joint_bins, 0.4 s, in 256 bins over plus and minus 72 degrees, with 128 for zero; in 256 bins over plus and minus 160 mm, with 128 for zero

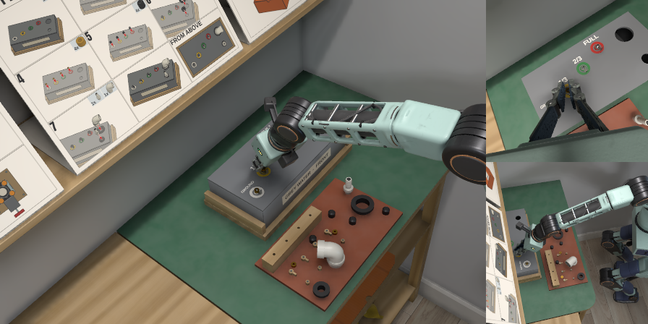R joints -47 36 -25 82 0 36 27, 660 290 922, 53 2 -85, 4 -100 0, 10. Torso joints 229. Base. Camera -160 704 1871, 64 -28 -71, -49 -87 -10

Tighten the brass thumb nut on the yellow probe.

116 144 110 106 128 155 173 1 128 128 128 128
